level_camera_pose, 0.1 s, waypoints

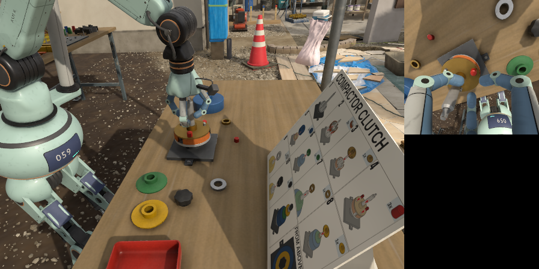R -60 356 661, 1 100 9, -91 5 -41, 31, tips 0 -23 133, 21 12 133, -20 12 133. Base. Camera 480, -3 52 85, 100 6 0
R485589415501600509409505459031t500500500i500500500m500500500 B500500500

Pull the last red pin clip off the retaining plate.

R485597415501600509409505459031m499500500
